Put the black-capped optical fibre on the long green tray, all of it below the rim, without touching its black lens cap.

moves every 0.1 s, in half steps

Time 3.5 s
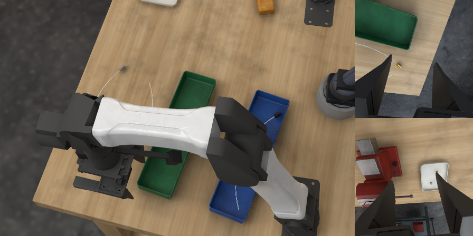C564 R494741483502600499481499402075 L466742338500600501481501402075

L500500500500500500492
L513498504500508502500
L534494513501522504486
L564492522501540504500
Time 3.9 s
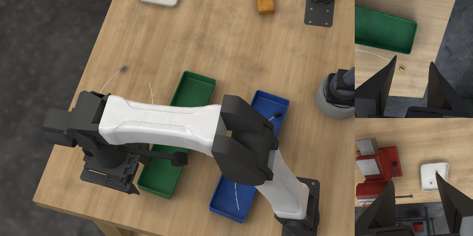C564 R494741483502600498481499402075 L470743340501600501473501404059

L586492533501556504493
L597494535499566506500
L598498533499570506492
L592502530499568504500
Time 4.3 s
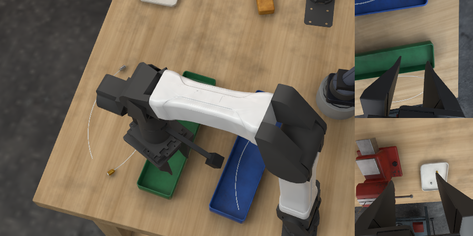C564 R494741483502600499481499402075 L489742347500600501434501425044

L587504526499568504492
L583504525499568504500
L578504522499568504493
L572504521499568504500
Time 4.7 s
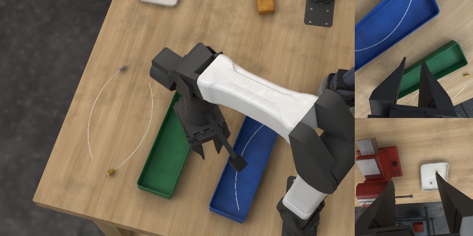C564 R494741483502600499481499402075 L506743353500600500408501462029

L568504519501568504492
L562506518501568506500
L557508517501568506500
L553508516501570504500
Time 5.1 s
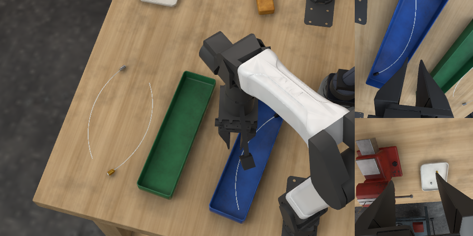C564 R494741483502600499481499402075 L519744357500600500400500506021

L549508512501570504500
L538506510503558504500
L526504508503544504500
L513504506503528504500
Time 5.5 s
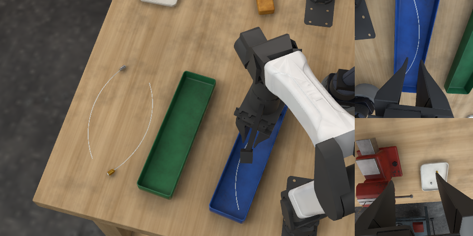C564 R494741483502600499481499402075 L527745359500600501409499541021

hold
hold
hold
L495518509502498498500
L493538517501492494500
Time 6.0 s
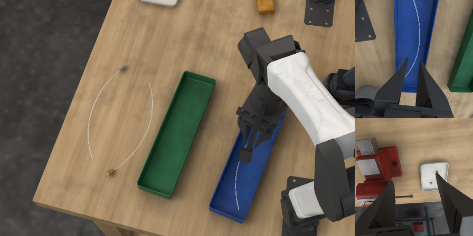C564 R494741483502600498481499402075 L527746360500600502409499542021

L493558517503488491500
L496566513505486493500
L499564504505490495500
L500560502502494498500
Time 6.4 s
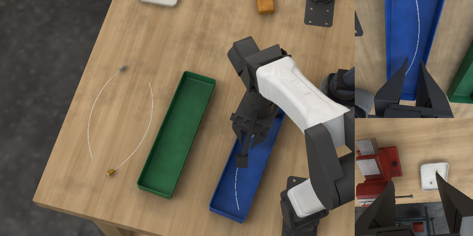C564 R494741483502600499481499402075 L526757363503600505407501536021

L502554498
L504550497
L503540495
L503530495
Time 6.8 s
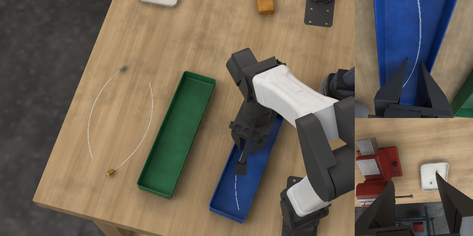C564 R494741483502600499481499402075 L526766362503600505406501535021

L502518498
hold
hold
L502516498500498498479
hold
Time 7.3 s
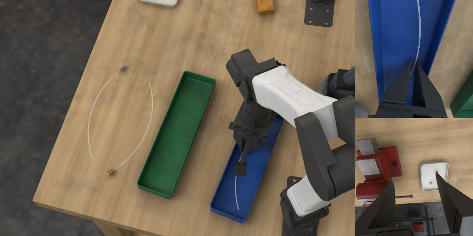C564 R494741483502600499481499402075 L526766363503600506406501535000

hold
hold
L506500497500500498500
L508474501500502498500
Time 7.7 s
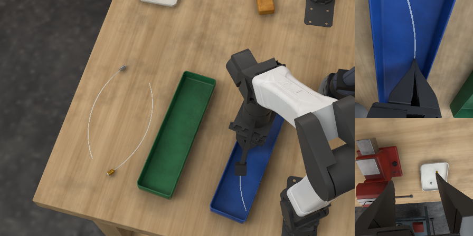C564 R494741483502600499481499402075 L526765362503600505406501535000

L512442500502508500500
L515414504509516503500
L511400504509516505500
L498394502
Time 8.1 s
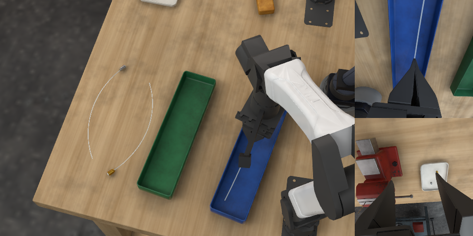C564 R494741483502600499481499402075 L528750362502600506409499542000

L469412509500502500500
L433446523497498496500
L404478536497494494500
L390496544497492496500
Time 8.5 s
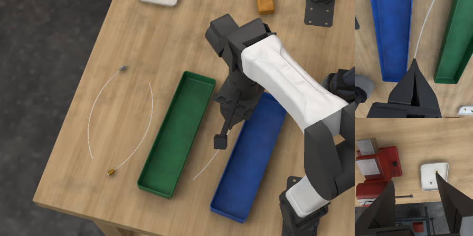C564 R494741483502600499481499402075 L513741367503600506409501540000

L386504545500494498500
L385510543502496498500
L400512534
L427512524500498498500
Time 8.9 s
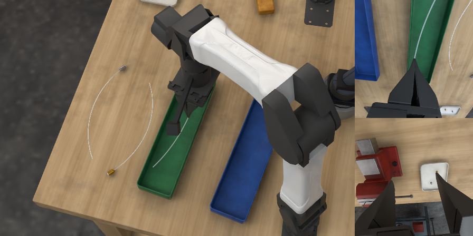C564 R494741483502600499481499402075 L492743374503600506407500538000

L458508515
L481506507
hold
hold
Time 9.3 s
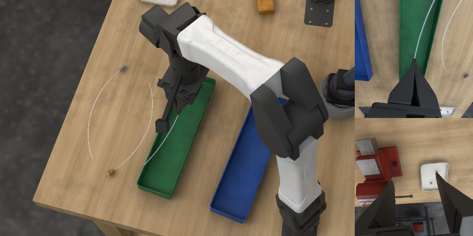C564 R494741483502600499481499402075 L489743376502600507407500537000

hold
hold
L512506488500498502500
L525516478499496506500
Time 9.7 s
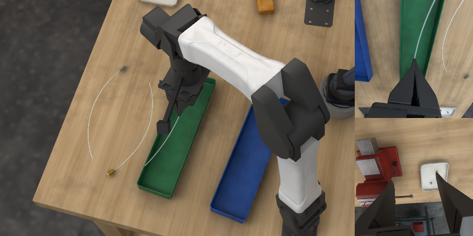C564 R494741483502600499481499402075 L490744375502600506407499537000

L524540476499494504500
L514562488499496504500
L505576495498498502500
L499578496496500501500
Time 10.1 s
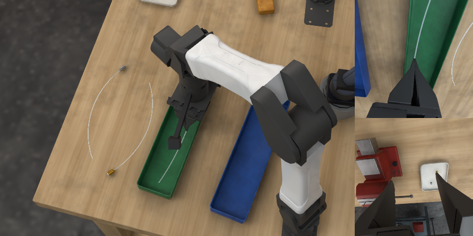C564 R494741483502600499481499402075 L493756372500600505406499535000

L493564497
L493548497496500499500
L495528497
hold
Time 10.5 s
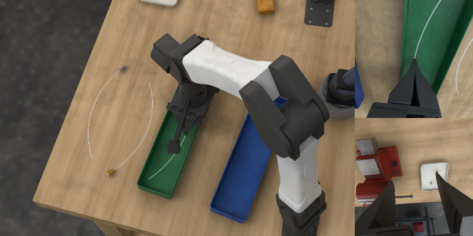C564 R494741483502600499481499402075 L492763373501600505406499534000

hold
hold
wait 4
L497510494498500500513
hold
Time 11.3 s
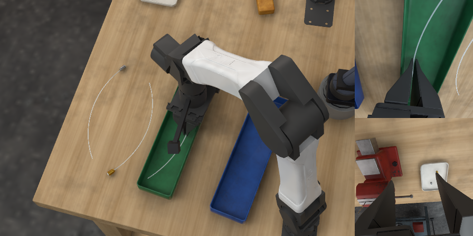C564 R494741483502600499481499402075 L492763372501600505406499534013

hold
hold
L497494496
L494468499503500504500
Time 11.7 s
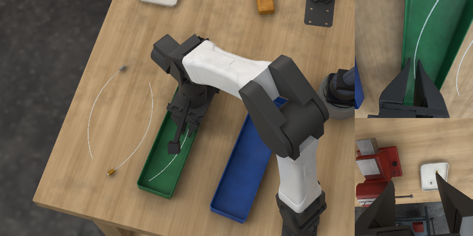C564 R494741483502600499481499402075 L492763372501600504406500534013

L489438498
L483412495505502507500
L477406481505502507540
L470414462505502505540
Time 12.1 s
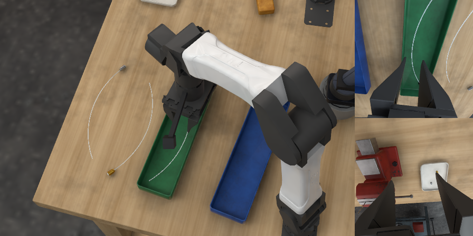C564 R494741483502600499481499402075 L489749369499600506406498535039

L463432443505502503540
L457446434505502503525
L462460437
L470470450504502501500
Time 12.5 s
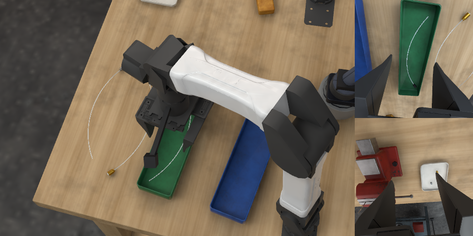C564 R494741483502600499481499402075 L482742357499600506407497535075

L481478469
L490482485
hold
hold
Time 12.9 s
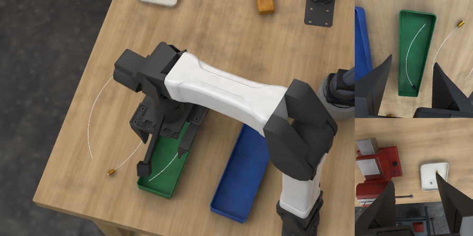C564 R494741483502600499481499402075 L480741354499600506407497536075

hold
hold
hold
hold
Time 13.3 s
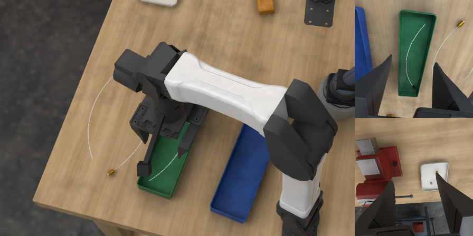C564 R494741483502600499481499402075 L480741354499600506407497536075

hold
hold
hold
hold
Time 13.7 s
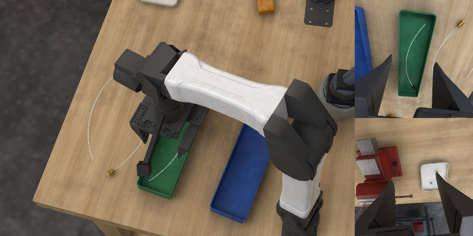C564 R494741483502600499481499402075 L480741354499600506407497536075

done
